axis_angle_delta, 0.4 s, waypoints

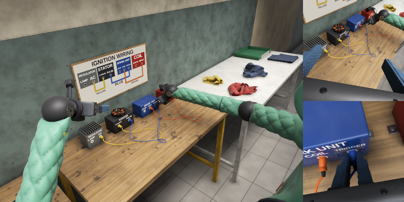R 1137 -328 60, 66 12 -74, 18 -98 0, 13. L 758 268 437, 60 -66 -46, -75 -66 -4, 110. Camera 35 482 830, 73 -50 -47, -59 -80 -6

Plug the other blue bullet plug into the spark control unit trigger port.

right position: 0.3 0.1 0.0; rotation: 0.03 -0.99 -0.17 1.0; gripper: 2.8
left position: 0.1 0.0 0.0
